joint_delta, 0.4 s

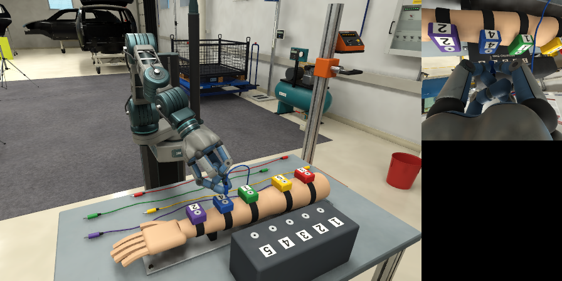R joints 62 -59 14 108 -20 16 -45, 665 -59 170, 65 30 -70, 33 72 61, 0, tips 0 -16 158, 19 0 159, 0 -15 129, 24 0 98. Torso joints 531. Base. Camera 1150 -339 552, -81 40 -42, 44 90 1

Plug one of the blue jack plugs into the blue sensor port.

R497492496508519492491500t500514493i484500493m500498498r500500502 B500500500
